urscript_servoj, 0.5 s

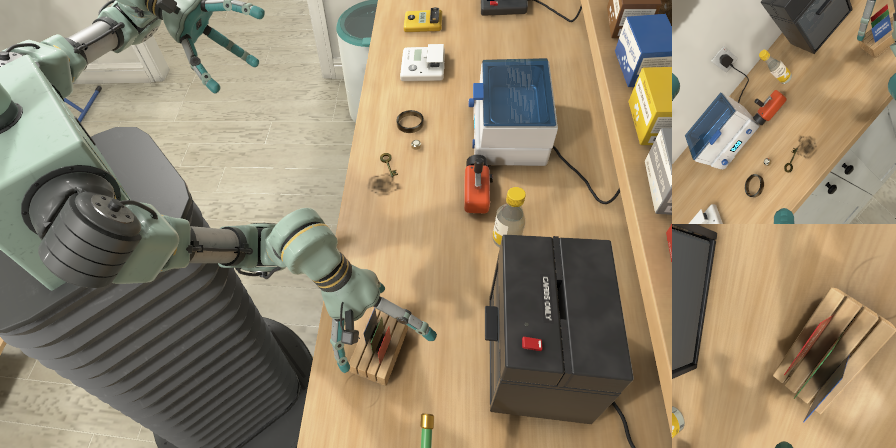R joints 32 -12 49 142 32 -164 -127, 326 -439 118, 22 -39 -89, -43 78 -45, 142, tips 0 -89 143, 78 45 143, -77 45 143. L joints 67 39 -37 141 -127 86 -94, 402 23 387, 36 -81 -46, -93 -35 -11, 142, tips 0 82 147, 71 -41 147, -71 -41 147. Torso joints 500. Camera 140 -750 918, 25 54 -80, 80 -59 -14
servoj([0.5651, -0.2079, 0.8494, 2.4833, 0.5571, -2.8549, -2.2137]) # right
rq_move(0) # right
set_thumb([0.000, -0.089, 0.143]) # right
set_index([0.078, 0.045, 0.143]) # right
set_middle([-0.077, 0.045, 0.143]) # right
servoj([1.1683, 0.6725, -0.6500, 2.4600, -2.2247, 1.4950, -1.6413]) # left
rq_move(0) # left
set_thumb([0.000, 0.082, 0.147]) # left
set_index([0.071, -0.041, 0.147]) # left
set_middle([-0.071, -0.041, 0.147]) # left
set_torso([0.500])

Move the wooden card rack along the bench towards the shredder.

servoj([1.0230, 0.0236, 1.2499, 2.4838, 0.2711, -2.8998, -2.9174]) # right
set_index([0.078, 0.045, 0.142]) # right
set_middle([-0.078, 0.045, 0.142]) # right
servoj([1.1683, 0.6733, -0.6489, 2.4639, -2.2255, 1.4959, -1.6386]) # left
